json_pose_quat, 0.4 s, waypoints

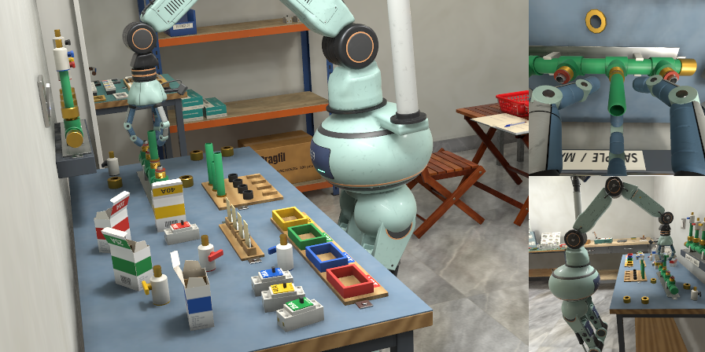R 548 42 149, 0 0 -100, 48 88 0, 46, tips 0 -31 147, 26 15 146, -27 15 146. Base. Camera 714 1767 574, -24 -92 -30, -96 27 -8
{"arm": {"position": [0.548, 0.042, 0.149], "rotation": [0.002, 0.249, 0.968, 0.000], "gripper": 0.046, "thumb": [0.000, -0.031, 0.147], "index": [0.026, 0.015, 0.146], "middle": [-0.027, 0.015, 0.146]}, "base": [0.000, 0.000, 0.000]}

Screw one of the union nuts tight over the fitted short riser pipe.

{"arm": {"position": [0.548, 0.042, 0.157], "rotation": [0.002, 0.254, 0.967, 0.001], "gripper": 0.048, "thumb": [0.000, -0.032, 0.147], "index": [0.028, 0.016, 0.146], "middle": [-0.028, 0.016, 0.146]}}
